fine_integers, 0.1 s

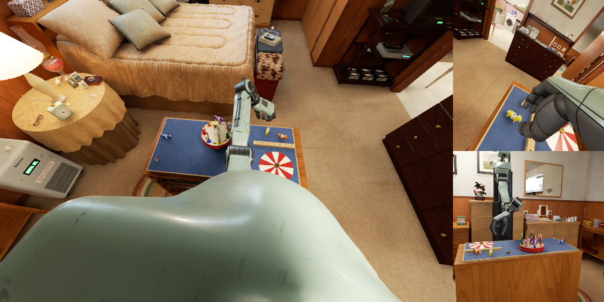R 727 39 934, 11 -4 -99, 19 -98 6, 31, tips 19 31 149, 30 81 150, 8 81 149, -14 48 79. Base. Head 21 62. Camera 69 24 1636, 45 17 -88, 37 -93 0
72711,3915,93357,30733,3001,1669,3125,1945,3103,14899,3043,8140,14977,807,8136,14947,-1351,4827,7943,0,0,0,3743,10807

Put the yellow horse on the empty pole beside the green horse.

73950,347,90805,30765,701,2044,3125,1962,3102,14905,3041,8146,14975,804,8142,14943,-1353,4827,7954,21,-1,1,3724,10812
